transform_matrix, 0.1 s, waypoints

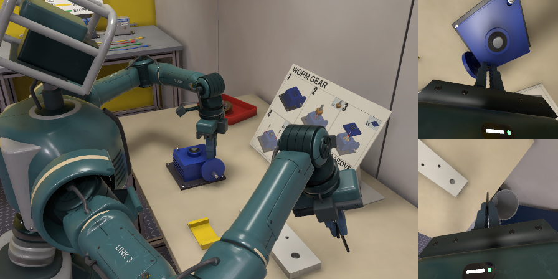R 453 -388 184, 44 0 -90, 74 -57 36, 4. L 422 123 76, 0 0 -100, 67 74 0, 8. Base. Camera 29 -831 666, 33 82 -47, 92 -38 -2
right matrix: 0.508 0.742 0.437 0.453 0.824 -0.566 0.002 -0.388 0.249 0.359 -0.899 0.184; gripper: 0.004
left matrix: -0.742 0.671 0.001 0.422 0.671 0.742 0.005 0.123 0.002 0.004 -1.000 0.076; gripper: 0.008
base: 0.000 0.000 0.000

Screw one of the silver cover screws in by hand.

right matrix: 0.506 0.741 0.442 0.453 0.825 -0.565 0.001 -0.387 0.250 0.364 -0.897 0.185; gripper: 0.000
left matrix: -0.745 0.667 -0.004 0.421 0.667 0.745 0.004 0.122 0.006 0.000 -1.000 0.075; gripper: 0.000
base: 0.000 0.000 -0.001
